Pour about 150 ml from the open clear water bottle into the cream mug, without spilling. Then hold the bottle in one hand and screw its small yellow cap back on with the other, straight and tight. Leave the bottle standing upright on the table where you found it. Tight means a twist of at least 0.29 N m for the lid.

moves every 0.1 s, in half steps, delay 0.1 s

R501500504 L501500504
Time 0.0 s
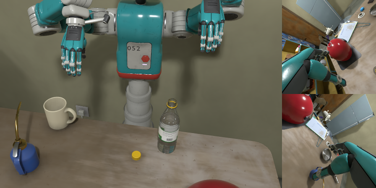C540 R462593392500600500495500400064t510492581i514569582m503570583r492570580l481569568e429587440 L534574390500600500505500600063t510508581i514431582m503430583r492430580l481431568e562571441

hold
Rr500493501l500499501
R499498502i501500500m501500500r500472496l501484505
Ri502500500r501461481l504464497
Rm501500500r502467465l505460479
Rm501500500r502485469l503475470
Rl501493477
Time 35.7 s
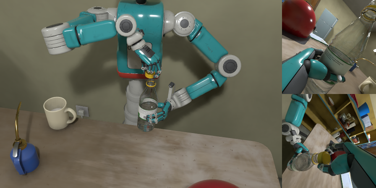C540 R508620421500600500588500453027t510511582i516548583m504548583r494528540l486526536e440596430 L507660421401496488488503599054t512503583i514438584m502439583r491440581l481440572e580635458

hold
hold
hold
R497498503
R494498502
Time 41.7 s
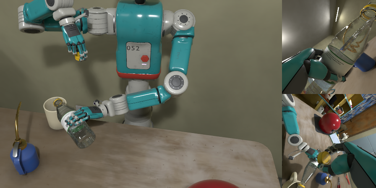C540 R455607423500600500553500415027t510511582i516548583m504548583r494528540l486526536e409598466 L449656400432553450543585532054t513503583i514438584m503440583r492440581l482440572e531641435

L503494503498500499500
L503494503
hold
hold
L503496503498500499500
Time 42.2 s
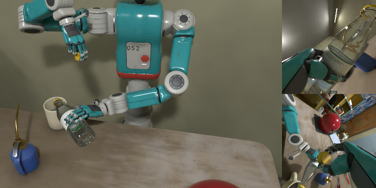C540 R455607423500600500553500415027t510511582i516548583m504548583r494528540l486526536e409598466 L449655400433553449544585530054t513503583i514438584m503440583r492440581l482440572e531640435

hold
L502498501502500501500
Rt501507499 L502502501506500505500
L503510503509500510500
L505516503514500512500
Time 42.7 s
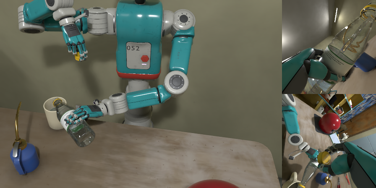C540 R455607423500600500553500415027t510511582i516548583m504548583r494528540l486526536e409598466 L449655400432553449544585530054t513503583i514438584m503440583r492440581l482440572e531640435

L504520501519500513500
L502520501519500515500
L501520504520500517500
L502520506520500517500
L502520506522500516500
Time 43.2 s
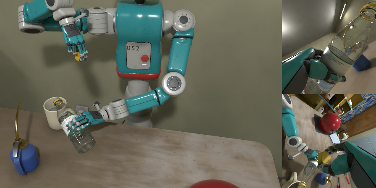C540 R455607423500600500553500415027t510511582i516548583m504548583r494528540l486526536e409598466 L448661400425551458532584544054t513503583i514438584m503439583r492440581l482440572e529643438

L501516504520500517500
L501504504520500517500
L503494503519500515500
L507486502522500516500
L511482501525500520500
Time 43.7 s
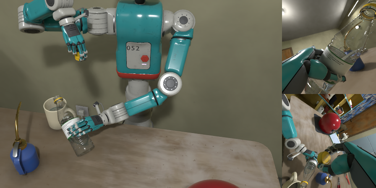C540 R455607423500600500553500415027t510511582i516548583m504548583r494528540l486526536e409598466 L448664401418546467520578560054t513503583i514438584m503439583r492440581l481440572e527644440

L523480506525500522500
R505498503 L539482511525500522500e541504496
R513500502498496501500 L560488518527500521500e560506499
R526502503498492501500 L574494524528500523500
R546506501500488500500 L582496530526500524500
